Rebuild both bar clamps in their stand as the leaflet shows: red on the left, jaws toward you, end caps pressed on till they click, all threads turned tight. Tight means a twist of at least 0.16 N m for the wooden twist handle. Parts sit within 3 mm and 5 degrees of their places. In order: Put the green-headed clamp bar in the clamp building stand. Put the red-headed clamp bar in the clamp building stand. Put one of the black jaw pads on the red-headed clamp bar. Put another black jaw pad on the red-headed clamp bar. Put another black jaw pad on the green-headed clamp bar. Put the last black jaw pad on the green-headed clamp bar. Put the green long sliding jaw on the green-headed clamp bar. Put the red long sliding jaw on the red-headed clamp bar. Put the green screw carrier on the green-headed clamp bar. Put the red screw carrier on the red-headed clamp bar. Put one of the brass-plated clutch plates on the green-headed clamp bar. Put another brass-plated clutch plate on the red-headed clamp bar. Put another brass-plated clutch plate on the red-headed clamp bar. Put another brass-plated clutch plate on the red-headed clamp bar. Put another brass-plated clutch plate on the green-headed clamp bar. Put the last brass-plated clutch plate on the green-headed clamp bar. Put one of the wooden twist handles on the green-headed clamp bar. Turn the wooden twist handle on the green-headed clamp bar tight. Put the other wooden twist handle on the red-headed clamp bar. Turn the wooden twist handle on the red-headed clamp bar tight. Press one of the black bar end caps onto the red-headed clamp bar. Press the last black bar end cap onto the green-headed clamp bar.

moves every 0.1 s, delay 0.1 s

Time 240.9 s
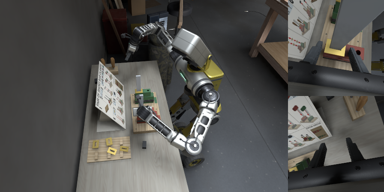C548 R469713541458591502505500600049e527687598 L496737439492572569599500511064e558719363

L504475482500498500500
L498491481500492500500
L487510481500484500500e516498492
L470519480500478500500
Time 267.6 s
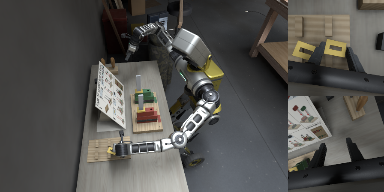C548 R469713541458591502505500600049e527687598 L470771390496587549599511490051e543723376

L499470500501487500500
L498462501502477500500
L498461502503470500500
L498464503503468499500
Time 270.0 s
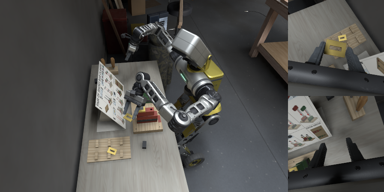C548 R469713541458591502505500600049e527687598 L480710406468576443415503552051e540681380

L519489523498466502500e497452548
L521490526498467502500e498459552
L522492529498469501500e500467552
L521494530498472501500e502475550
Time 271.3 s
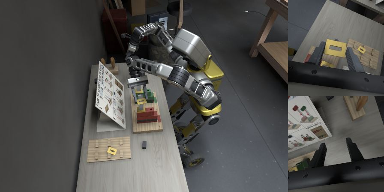C548 R469713541458591502505500600049e527687598 L497703427520572434404500470051e540652418

R500477500e500478500 L500476500e500478500
R500474500e499477499 L500474500e501478501
R500476500e499478499 L500476500e501479501
R500480500e500480500 L500480500e500480500
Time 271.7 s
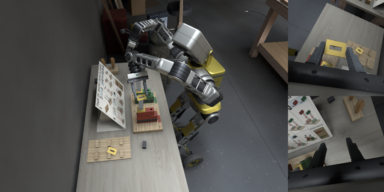C548 R469703541458591502505500600049e527679598 L497694427520572434404500470051e540643418

R500485500e501482501 L500484500e499481500
R500491500e501487501 L500491500e498486499
hold
hold
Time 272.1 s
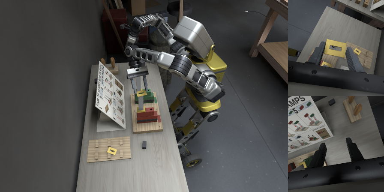C548 R469696541458591502505500600049e527671598 L497687427520572434404500470051e540635418

hold
hold
hold
B499500503
B496500510
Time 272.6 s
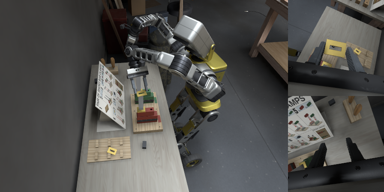C548 R469696541458591502505500600049e527671598 L497687427520572434404500470051e540635418

B492500520
R500500499 L501500499 B489500530
B485499539
R500500499 B482499547
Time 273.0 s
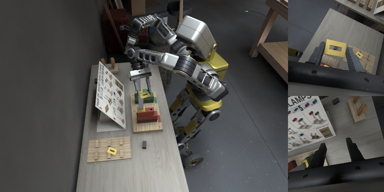C548 R469696535458591500499500600049e523671595 L503687423524572435406500465051e547635416

B479499555
L501499500500499500500 B477499561
B475498567
R500500500 B473498572
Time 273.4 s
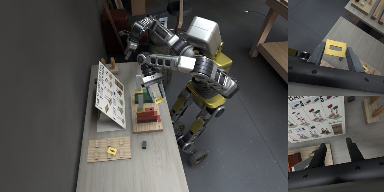C548 R470696518458591493483500599049e514671586 L522687413534572440413500450051e566635413

B472498577
R500499499 L501500500 B471498579
B470498581
B469498581
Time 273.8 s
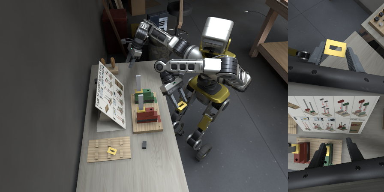C548 R477696495461591484461500592049e504671572 L551687404547572450427500432051e594635415

B469498580
B471498578
B472498576
B473498572
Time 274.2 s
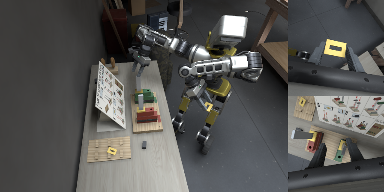C548 R489696473466591475440500580049e498671554 L584687403558572462446500416051e623635423

R500500501 B475498566
B478499560
B480499553
B483499545
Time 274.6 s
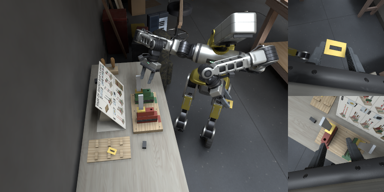C548 R504696458472591469425500566049e495671538 L610687408565572475464500407051e644635436

B486499537
R499500501 L498500500 B490500528
B493500518
B497500508
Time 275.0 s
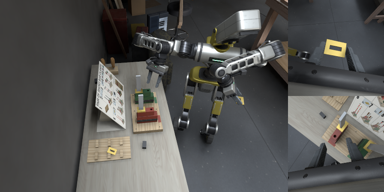C548 R513696450476591466418500557049e495671529 L624687413567572483475500403051e655635445

R499501501 L499500500 B497500497
R499501500 B491500484
B483501469
R500499503 L499498502499501500500 B475501455
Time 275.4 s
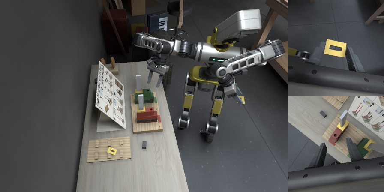C548 R513697453475591466418500558049e496671533 L624687415567572483475500403051e655635447

B469502444
R499500502 L499499501 B464502435
B462502430
B461502427
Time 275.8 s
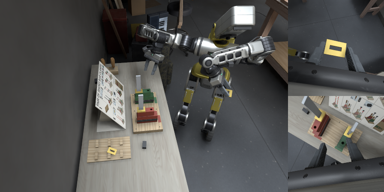C548 R507697484470591470429500570049e503671565 L611687429563572471459500409051e646635455

L500500500 B461503428
B463503433
B468502441
B474501451
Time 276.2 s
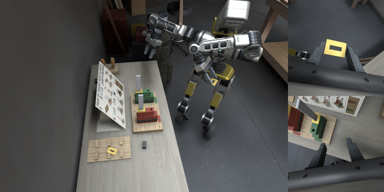C548 R508696527465591477445500584049e521672606 L597687450555572458440499420051e637635468

B480501463
R500500498 B488500477
L501500498 B496500490
L501501498 B504500492
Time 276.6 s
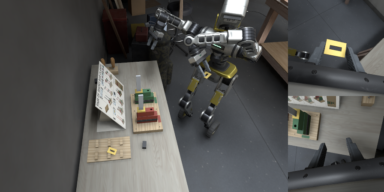C548 R512696549462590481455500590049e535672627 L591687463550572452431499428051e634635476

R499501498 B511500483
L499500500 B518499469
R499501501 B524499457
L498500501500500499500 B530499447
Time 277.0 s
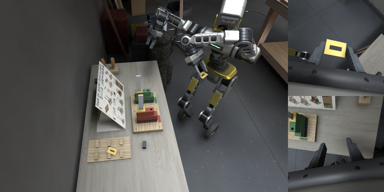C548 R509696552461591483460500592049e535671629 L584687462547572449427499431051e627635473

B535498439
R500500501 B540497432
B543497427
B544497423
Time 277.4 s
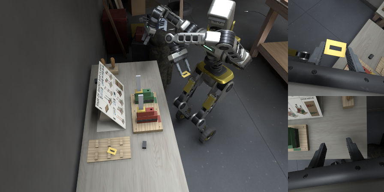C548 R499696567459591491477500597049e539672638 L557687465538572442416500445051e601635468

B544497422
B544497424
B542497427
B539497431
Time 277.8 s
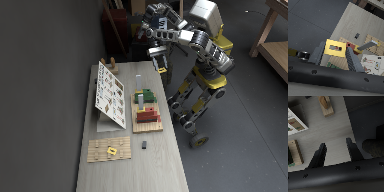C548 R490696588458591500500500600049e546672648 L523687476524572434406500466051e566635469

B535498438
B531499447
R500499499 B525499457
L500500499 B518499468
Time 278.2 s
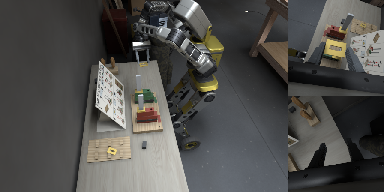C548 R487697607459591508519500598049e553672655 L498687490511572431401500485051e539635475

B511499480
B505500492
R500500499 L501500499
hold
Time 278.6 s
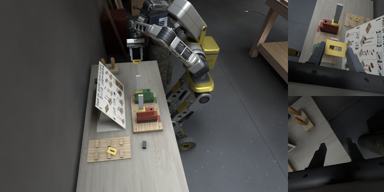C548 R487696613459591511526500597049e555671657 L489687496506572431400500491051e530635478

hold
hold
hold
hold
L500507497e502498500
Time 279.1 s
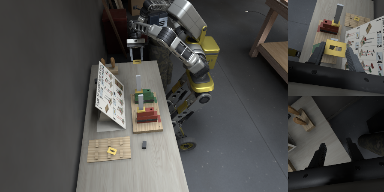C548 R487696613459591511526500597049e555671656 L490687496506572431400500491051e530635478

L501515493e504496501
L501525491e505495504
L501531492500499500500e501499504
L501527495
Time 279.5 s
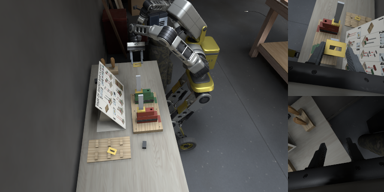C548 R487696613459591511526500597049e555671656 L490693493506572431400500491051e531634478

L500519498
L500510499
hold
L500500500501500500500
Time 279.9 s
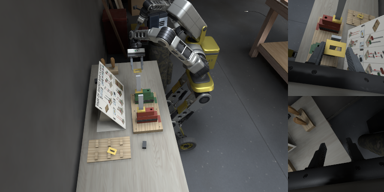C548 R487696613459591511526500597049e555671656 L490702492507572431400500490051e530636479

hold
L500500499500500500500
L501499495499500500500
L502499490498500500500
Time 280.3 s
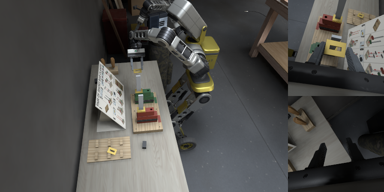C548 R487696613459591511526500597049e555671656 L490702491507572431400500490051e530636478

L502499484497500500500
L502500481497500500500
L502502484498500500500
L502504490498500500500
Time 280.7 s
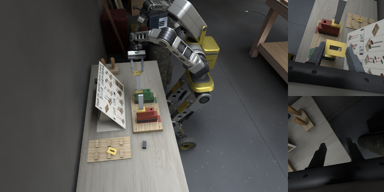C548 R487696613459591511526500597049e555671656 L491702485507570429400500490051e531634475

L501505496
L500505499
L500504500
L500503501
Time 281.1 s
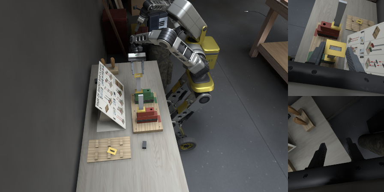C548 R487696613459591511526500597049e555671656 L491704483507568427400500490051e530635474

L500503501
L500503500
hold
hold
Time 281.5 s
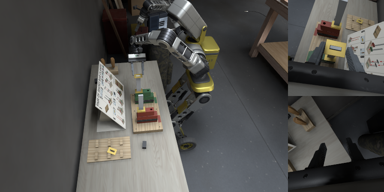C548 R487696613459591511526500597049e555671656 L491705483507568427400499490051e530635474

L500500500
hold
L500501500
L500508500
L500517500
L500530500
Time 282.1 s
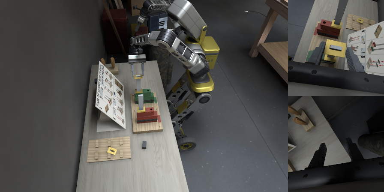C548 R487696613459591511526500597049e555671656 L491708483507568427400500490051e529636474

L500541500
L500547500
L500547500
L500540500
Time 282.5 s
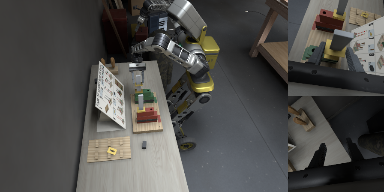C548 R487696613459591511526500597049e555671656 L491726483507568427400500490051e523643477

L500531501
L500521501
L500513500e495510499
Le497506497
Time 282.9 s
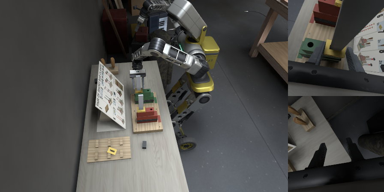C548 R487696613459591511526500597049e555671656 L491738483507568427400499490051e518651479

L500502500
hold
hold
L500502500500500500510
L500502500501500499508
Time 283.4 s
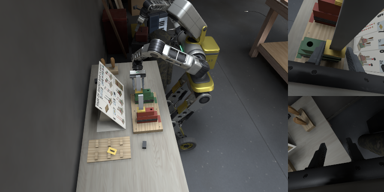C548 R487696613459591511526500597049e555671656 L491738483506568427400499490051e518653478

hold
L500499500500500500500
L500495503
L500488507
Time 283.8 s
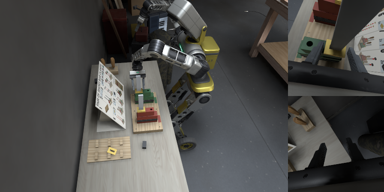C548 R487696613459591511526500597049e555671656 L491739483507568427400499490059e518653478

L498480513
L496474519500501500500
L484474517500503500500
L465480509500507499500
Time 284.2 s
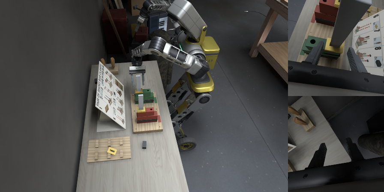C548 R487696613459591511526500597049e555671656 L490731488506568427400499491059e519650481

L453485497500511499500
L451484484500514499500e496506489
L457483471502517499500e498501470
L465485459503519499500e502497453
